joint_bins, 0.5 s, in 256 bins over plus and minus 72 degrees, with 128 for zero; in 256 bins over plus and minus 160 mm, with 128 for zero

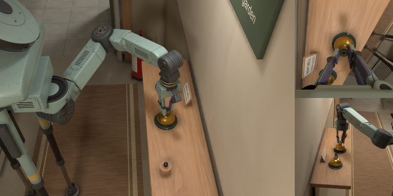R joints -63 105 72 110 70 100 18, 659 34 84, 0 0 -100, -94 -35 0, 25. Torso joints 592. Camera 522 -790 1049, 5 67 -74, 100 -6 1

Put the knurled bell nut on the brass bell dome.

128 128 128 128 128 128 232 0 128
